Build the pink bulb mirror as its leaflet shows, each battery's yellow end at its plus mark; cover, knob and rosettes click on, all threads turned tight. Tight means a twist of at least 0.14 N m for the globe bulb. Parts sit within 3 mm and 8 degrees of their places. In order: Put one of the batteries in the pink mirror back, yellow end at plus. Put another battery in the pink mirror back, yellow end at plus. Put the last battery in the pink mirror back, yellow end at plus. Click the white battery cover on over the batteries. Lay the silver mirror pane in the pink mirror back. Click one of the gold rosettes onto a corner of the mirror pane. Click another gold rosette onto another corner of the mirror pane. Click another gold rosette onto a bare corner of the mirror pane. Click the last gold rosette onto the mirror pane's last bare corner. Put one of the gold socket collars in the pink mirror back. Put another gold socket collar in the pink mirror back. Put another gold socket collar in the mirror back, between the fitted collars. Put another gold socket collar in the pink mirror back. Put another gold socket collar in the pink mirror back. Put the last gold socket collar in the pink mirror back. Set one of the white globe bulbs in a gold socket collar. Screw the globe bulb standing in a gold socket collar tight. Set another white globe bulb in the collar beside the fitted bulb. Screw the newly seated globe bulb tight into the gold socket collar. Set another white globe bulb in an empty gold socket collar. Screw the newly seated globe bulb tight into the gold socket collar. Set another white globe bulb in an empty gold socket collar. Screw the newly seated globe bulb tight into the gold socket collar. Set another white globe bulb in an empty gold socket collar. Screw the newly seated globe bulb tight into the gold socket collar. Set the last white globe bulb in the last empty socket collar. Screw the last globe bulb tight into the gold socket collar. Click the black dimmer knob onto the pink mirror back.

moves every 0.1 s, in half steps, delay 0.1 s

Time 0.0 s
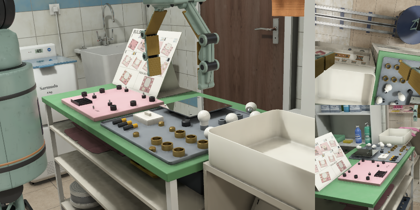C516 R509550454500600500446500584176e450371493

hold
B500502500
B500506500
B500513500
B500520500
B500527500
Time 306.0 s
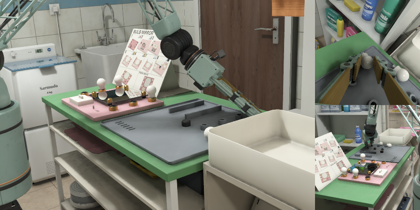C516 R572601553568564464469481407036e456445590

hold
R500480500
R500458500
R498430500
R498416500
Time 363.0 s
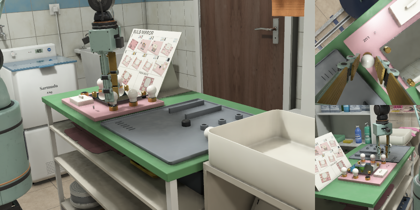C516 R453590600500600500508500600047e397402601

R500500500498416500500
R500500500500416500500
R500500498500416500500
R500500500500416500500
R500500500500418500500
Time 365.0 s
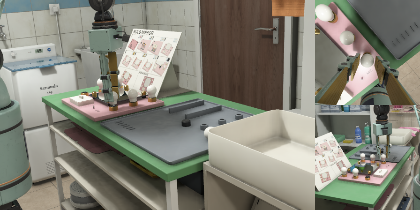C516 R453590600500600500476500403038e397402602

hold
hold
hold
R500500498500500500490
hold
hold
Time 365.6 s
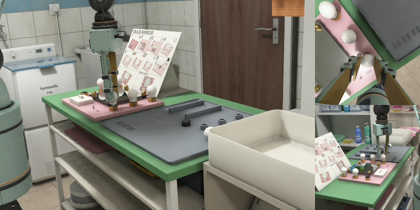C516 R453590600500600500478500403037e397402602

R500500498500502500500
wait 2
R500500498500536500500
R500500498500570500500
R500500498500584500500
R500500498500586500500
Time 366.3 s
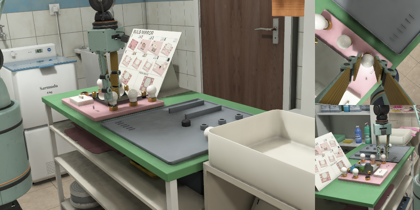C516 R453590601500600500442500419037e397402602

R498500498500586500500
R498500498500586500500
R498500498500586500500
R498500498500586500500
R498500498500586500500
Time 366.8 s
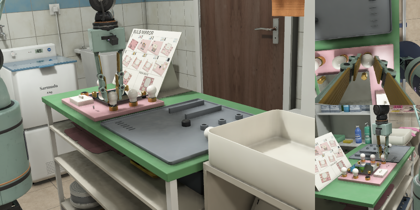C516 R453591601500600500401500483037e397402602

R498500498500586500500
R498500498500588498500
R498500498500586498500
R498500498500586498500
R498500498500586498500
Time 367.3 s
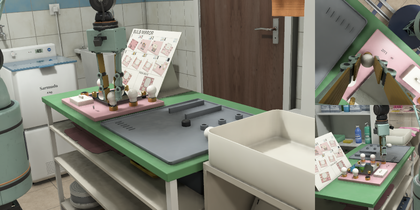C516 R453591601500600500414500550037e398402602

R498500498500586498500
R498502498500586500500
R498502498500586500500
R496502499500586500500
R496502499500586500500
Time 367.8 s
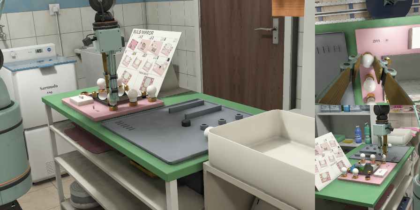C516 R453591600500600500474500596037e398402601

R496502499500586500500
R496502499500586500500
R496502499500586500500
R496502499500586500500
R496502501500586500500
